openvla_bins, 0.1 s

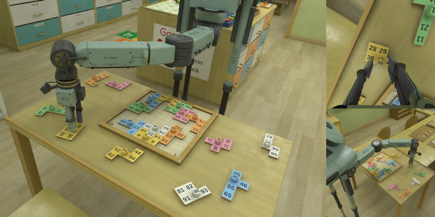R -304 47 881, -8 82 56, 2 -56 83, 40. Base. Camera 603, 8 -82 -56

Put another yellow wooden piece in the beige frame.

128 133 132 128 129 129 27 128 128 128
